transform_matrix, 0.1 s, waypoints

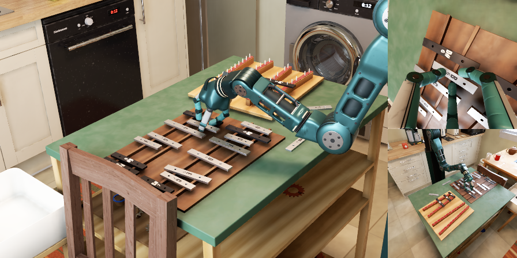R 528 264 36, 42 15 -89, -85 -26 -45, 30, tips 0 -23 152, 20 11 152, -20 12 152. Base. Camera -758 879 802, 80 -36 -48, -43 -90 -5
matrix: 0.304 -0.855 0.421 0.528 -0.953 -0.264 0.151 0.264 -0.018 -0.446 -0.895 0.036; gripper: 0.030; thumb: 0.000 -0.023 0.152; index: 0.020 0.011 0.152; middle: -0.020 0.012 0.152
base: 0.000 0.000 0.000

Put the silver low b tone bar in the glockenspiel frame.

matrix: 0.304 -0.855 0.421 0.528 -0.952 -0.265 0.151 0.264 -0.018 -0.446 -0.895 0.036; gripper: 0.025; thumb: 0.000 -0.018 0.152; index: 0.016 0.009 0.152; middle: -0.016 0.010 0.152
